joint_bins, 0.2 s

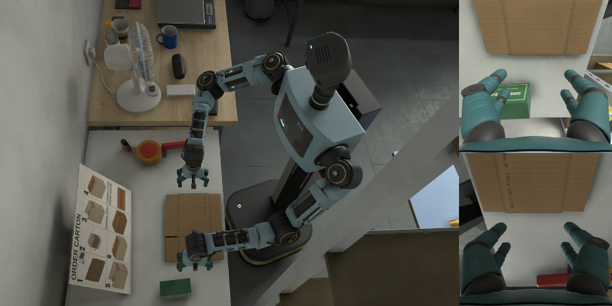R joints 55 29 -77 93 59 -86 81, 450 -89 88, 0 0 -100, 95 -33 0, 87, tips 19 -52 131, 19 51 131, -19 52 131, -19 -52 131. L joints 38 11 -17 64 19 -99 -9, 561 232 88, 0 0 -100, -94 33 0, 88, tips 19 52 131, 19 -52 131, -19 -52 131, -19 52 131. Torso joints 758. Base. Camera 718 558 1489, -28 -44 -85, -91 39 10

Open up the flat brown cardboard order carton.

122 130 123 122 123 140 125 199 128 128 128 128 128 128 128 128 128 128 128 128 127 127 127 111 127 145 124 200 128 128 128 128 128 128 128 128 128 128 128 128 128 128 128 128
